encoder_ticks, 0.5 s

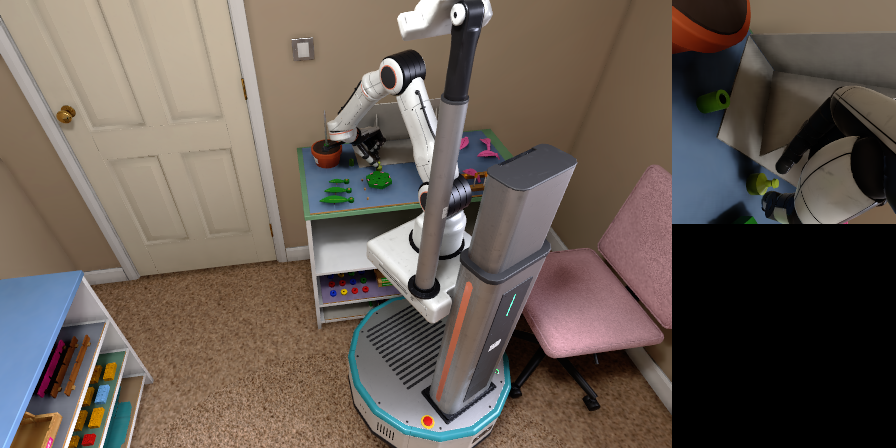R joints -4 29 112 -87 64 71, 588 -152 812, -30 -43 -85, 73 -67 8, 11, tips 21 44 177, 22 90 178, 9 62 102, -14 58 92, -31 56 82. Torso joints 447. Base. Camera -574 730 1766, 64 -37 -67, -53 -85 -4
2002,2375,3321,1064,2774,2850,11,21,44,177,22,90,178,9,62,102,-14,58,92,-31,56,82,447,0,0,2048

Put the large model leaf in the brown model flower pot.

1928,2291,3367,1107,2847,2808,11,21,43,177,21,90,178,9,62,105,-14,57,94,-30,55,84,447,0,0,2048
